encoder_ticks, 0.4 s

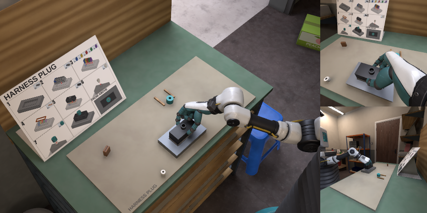R joints 16 5 98 3 -64 52, 580 -245 77, 37 44 -82, 78 -63 1, 26, tips 16 18 124, 14 73 125, 6 45 63, -10 43 55, -22 42 51. Torso joints 398. Base. Camera 607 535 1247, 5 -59 -80, -100 -9 1
2232,2110,3167,2086,1316,2640,26,16,18,124,14,73,125,6,45,63,-10,43,55,-22,42,51,398,0,0,2048

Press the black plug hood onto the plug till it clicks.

2235,2107,3162,2083,1307,2638,28,16,15,124,14,75,125,6,45,63,-10,43,55,-22,42,51,398,0,0,2048
